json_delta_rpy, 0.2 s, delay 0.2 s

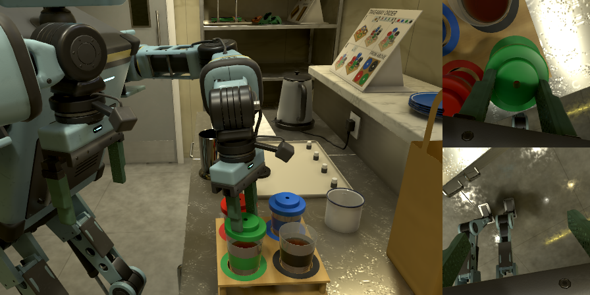R 339 -243 254, 0 0 -100, 0 -100 0, 110. L 533 -91 150, 13 -4 -99, -26 -97 0, 45. Base. Camera 662 -598 517, -30 87 -40, 95 32 -1

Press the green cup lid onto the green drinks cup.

{"left": {"position": {"x": 0.1, "y": 0.5, "z": -7.7}, "rotation": {"roll": 0.2, "pitch": 0.2, "yaw": 0.0}, "grip": 0.38}}
